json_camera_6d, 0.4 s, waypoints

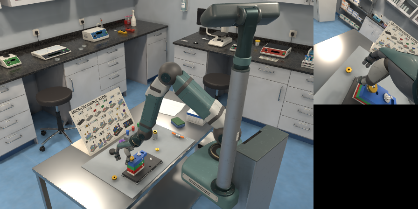R -182 296 1511, -13 92 37, -79 -32 53, 42, tips 15 18 125, 24 75 125, 6 75 125. Base. Camera 1125, 0 -87 -49
{"arm": {"position": [-0.182, 0.296, 1.511], "rotation": [-0.604, 0.222, -0.766, -0.787, -0.318, 0.528], "gripper": 0.042, "thumb": [0.015, 0.018, 0.125], "index": [0.024, 0.075, 0.125], "middle": [0.006, 0.075, 0.125]}, "base": [0.000, 0.000, 0.000]}

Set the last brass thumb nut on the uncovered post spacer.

{"arm": {"position": [-0.230, 0.371, 1.536], "rotation": [-0.349, 0.456, -0.819, -0.937, -0.172, 0.304], "gripper": 0.043, "thumb": [0.015, 0.018, 0.125], "index": [0.024, 0.076, 0.125], "middle": [0.005, 0.076, 0.125]}, "base": [0.000, 0.000, 0.000]}
